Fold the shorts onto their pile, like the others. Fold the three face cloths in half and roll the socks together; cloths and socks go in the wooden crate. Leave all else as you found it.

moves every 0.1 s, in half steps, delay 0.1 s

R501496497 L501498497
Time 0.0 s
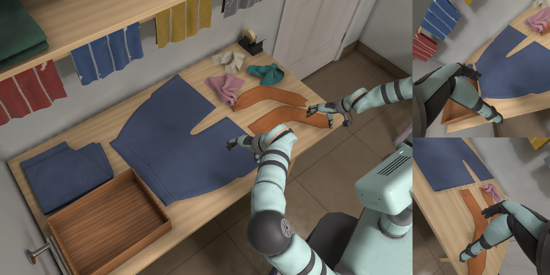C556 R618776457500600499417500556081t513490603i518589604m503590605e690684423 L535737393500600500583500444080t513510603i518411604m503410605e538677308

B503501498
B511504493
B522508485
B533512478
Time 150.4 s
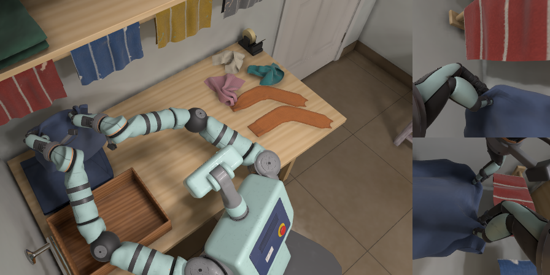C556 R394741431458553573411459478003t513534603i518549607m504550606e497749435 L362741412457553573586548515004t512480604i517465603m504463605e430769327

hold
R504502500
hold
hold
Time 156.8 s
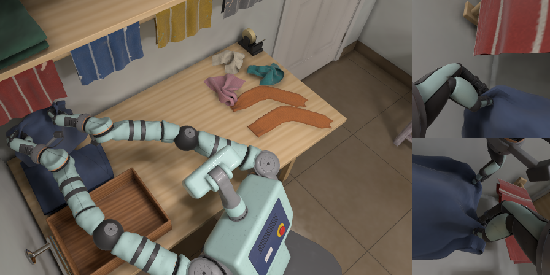C556 R374742436443531576421455459003t513534603i518549607m504550606e489756420 L344742413443531576576554535004t512480604i517464603m504463605e434756332

hold
hold
hold
L507496496
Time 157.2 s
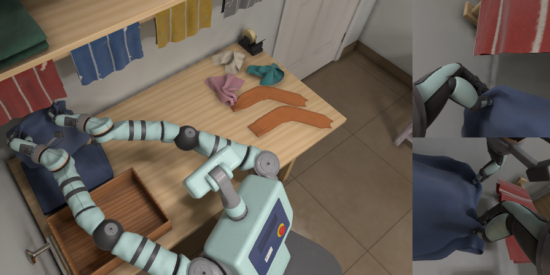C556 R374742436443531576421455459003t513534603i518549607m504550606e489756420 L344742413443531576576554535004t512480604i517464603m504463605e434756332

hold
hold
hold
R511508499496500497500 L507508496498500496500
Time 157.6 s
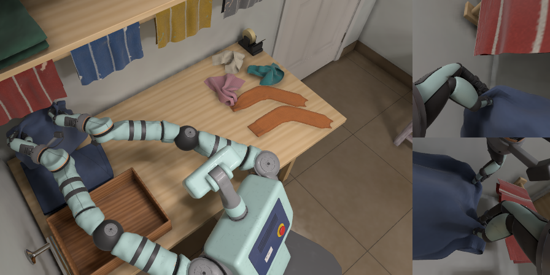C556 R374742436443531576421455459003t513534603i518549607m504550606e489756420 L344742413443531576576554535004t512480604i517464603m504463605e434756332

R512520498492500493500 L509520495492500493500
R513528495488498490500 L510526493488500490500
R514532493486498490500 L510528493487498489500
R516534492486500490500 L513530491485500488500i497518488
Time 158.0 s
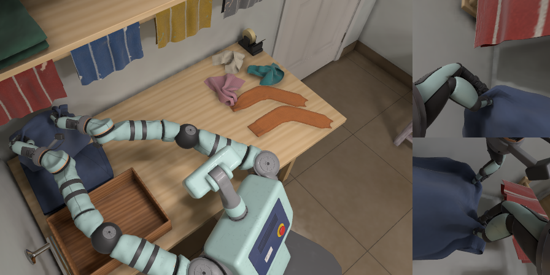C556 R375747435444539573419456461003t513534603i518549607m504550606e490757423 L345748412445539573579552532004t512480604i517465603m504463605e433756330

R517534489483500489500 L513532486483500489500e498498492
R517534485481500485500 L516534483482500487500e498494492
R519534484481500485500 L517532480481500485500
R523532479481500485500 L520530478481500485500
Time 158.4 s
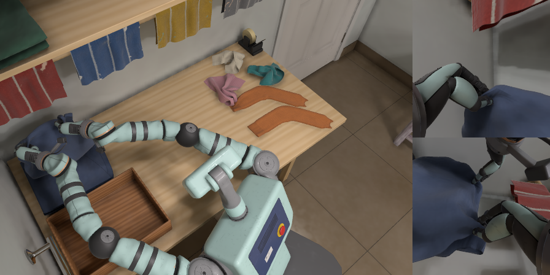C556 R377756432449554567414460467003t513534603i518549607m504550606e490759426 L347756409449554567584548526004t512480604i517465603m504463605e433755326

R523532479481500485500 L522530477481500485500
R522526477482500487500 L522526477483500484500
R522522477483500489500 L519522476484500486500
R521518480486500490500 L520516478486500490500
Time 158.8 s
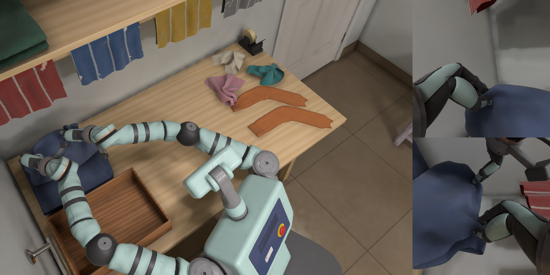C556 R381764427455568558410465473003t513534603i518549607m504550605e490761428 L351764404456568559589541520004t512480604i517465603m504463605e432753320

R519514484488500490500 L518512482489500492500
R512506489 L512504489493500495500
L507498496
hold
